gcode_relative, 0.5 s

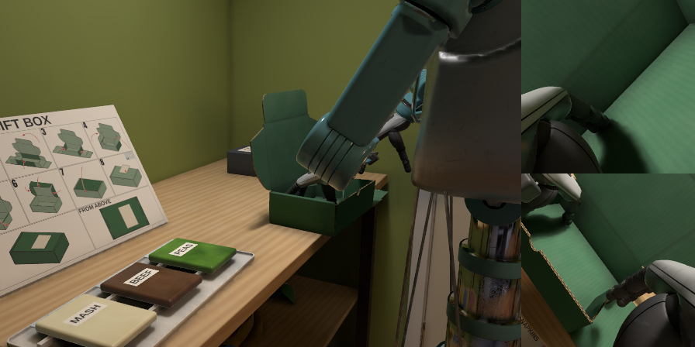R 301 -167 904, -8 -5 -100, 94 33 -9, 96, tips 16 -12 123, 21 102 126, 4 106 125. L 381 38 815, 3 0 -100, -100 -1 -3, 96, tips 15 12 122, 21 -104 125, 4 -107 125. Base. Camera -160 946 1181, 59 -77 -24, -80 -61 0

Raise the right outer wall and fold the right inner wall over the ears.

T1 G91 G1 X-24.4 Y-44.8 Z-31.0 A0.7 B-16.5 C12.0 S96.0
T2 G91 G1 X0.0 Y0.0 Z0.0 A0.0 B0.0 C0.0 S87.5
